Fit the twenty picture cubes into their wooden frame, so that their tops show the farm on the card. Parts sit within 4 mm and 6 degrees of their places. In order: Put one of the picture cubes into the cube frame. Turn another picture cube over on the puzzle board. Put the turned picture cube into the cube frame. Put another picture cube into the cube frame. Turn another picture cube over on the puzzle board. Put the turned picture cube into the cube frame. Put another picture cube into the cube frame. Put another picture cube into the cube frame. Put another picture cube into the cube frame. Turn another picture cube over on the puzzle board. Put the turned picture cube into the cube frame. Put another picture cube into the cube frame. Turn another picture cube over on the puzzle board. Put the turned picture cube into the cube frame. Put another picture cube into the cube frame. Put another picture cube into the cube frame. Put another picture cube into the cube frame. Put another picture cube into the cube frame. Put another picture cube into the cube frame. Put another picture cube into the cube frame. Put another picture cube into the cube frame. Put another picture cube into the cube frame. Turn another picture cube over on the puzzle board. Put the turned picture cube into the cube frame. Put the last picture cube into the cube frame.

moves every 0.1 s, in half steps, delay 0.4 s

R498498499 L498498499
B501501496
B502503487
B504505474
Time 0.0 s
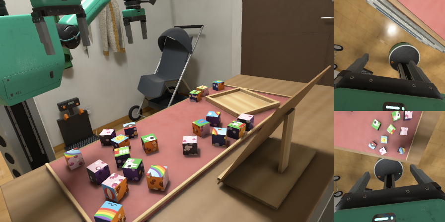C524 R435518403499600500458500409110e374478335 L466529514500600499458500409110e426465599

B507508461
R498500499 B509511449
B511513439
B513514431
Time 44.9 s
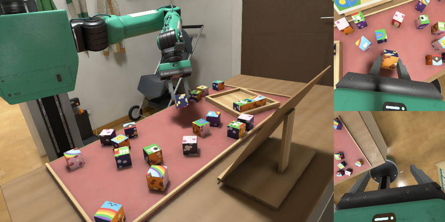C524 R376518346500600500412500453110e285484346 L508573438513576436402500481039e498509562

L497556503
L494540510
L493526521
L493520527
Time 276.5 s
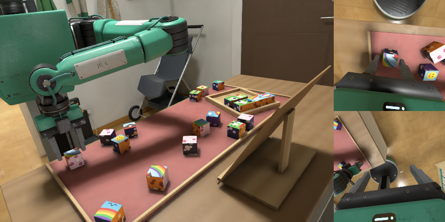C524 R376518345500600500412500453110e285484347 L425588385500600500579500561054e502521434

L499496502
L499480502
L501460502
L501442502
L503436503
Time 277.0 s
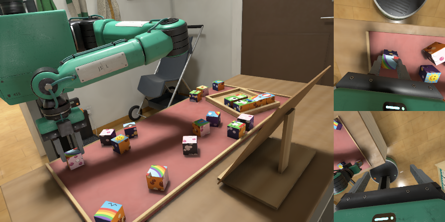C524 R376518345500600500412500453110e285484347 L425589385500600500579500561039e502521434

L517448510500496500500
L541466522500490500500e527478538
L578480541500480500500e552484577
L607484556500474500500e565492609
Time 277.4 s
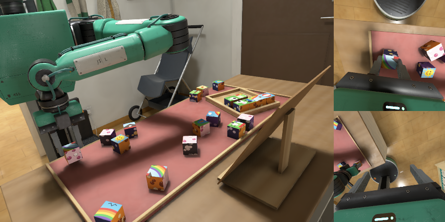C524 R376518345500600500412500453110e285484347 L425580385500600500579500561039e503516434

L621488564500470500500e566500629
L622490566500468500500e555498634
L621492564502468499500
L621496562502470499500
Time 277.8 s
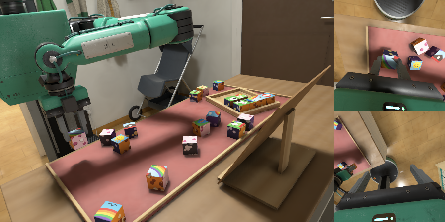C524 R376518345500600501412500453110e285484347 L436574390500600500573500568039e512513449

L621498562502470499500
L621500562501468498500
L621498562499468498500e502502620
L621498562499470498500e497500617
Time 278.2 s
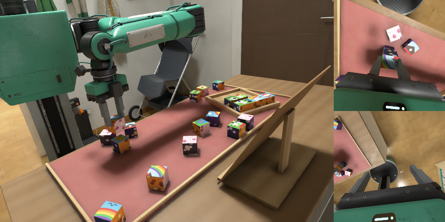C524 R376518345500600500412500453110e285484347 L462572404499600500556501583039e522513478

L619496563500470500500e490504606
L621498562502468499500e487506595
L619500563501468498500e483508583
L619498563501470498500e482506571
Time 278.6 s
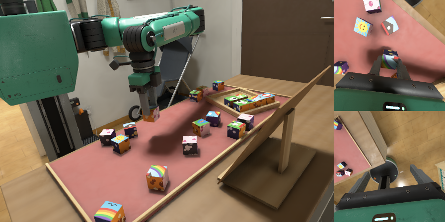C524 R376518345500600500412500453110e285484347 L487572417499600500536501593039e523514505

L621496562499470498500e481504561
L621498562499468498500
L620498560499468498500
L618498561502470499500
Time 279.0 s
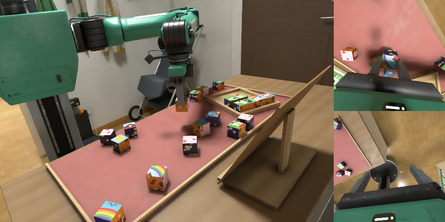C524 R376518345500600500412500453110e285484347 L513572430499600500514500599039e520516524

L618500561502470499500
L618504561501468498500
L620506560499468498500
L615506558499472498500
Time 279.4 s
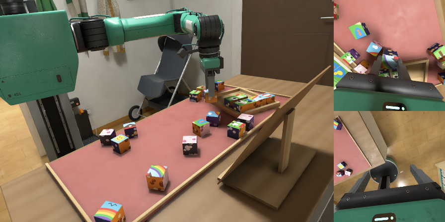C524 R376518346500600500412500453110e285484347 L538572443499600499491501600039e516516534

L589504544501478498500
L555502528501484498500
L524498512
hold
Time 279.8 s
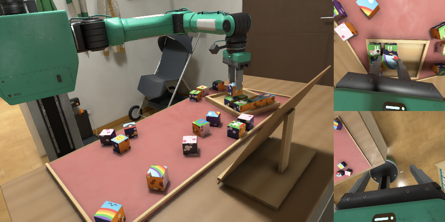C524 R376518345500600500412500453110e285484347 L564574457499600500469500595039e516517535

hold
L498498499
L498502499
L498518499
